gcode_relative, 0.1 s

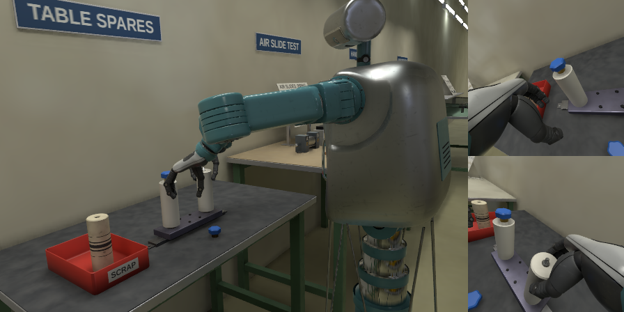R 579 163 165, -17 39 -90, 92 40 -1, 53, tips 16 12 125, 20 80 125, 4 80 125. L 474 356 171, 13 -6 -99, -79 -61 -6, 58, tips 15 -10 124, 21 -83 125, 4 -83 125. Camera -267 1068 472, 60 -77 -19, -79 -61 -5

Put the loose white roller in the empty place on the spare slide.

T1 G91 G1 X0.0 Y0.0 Z0.0 A0.0 B0.0 C0.0 S66.0
T1 M100 (thumb) -1.0 -6.2 -1.0
T1 M100 (index) -0.4 6.8 0.0
T1 M100 (middle) 0.1 5.7 0.0
T2 G91 G1 X-2.8 Y-16.6 Z-13.6 A1.1 B1.0 C-3.7 S58.1
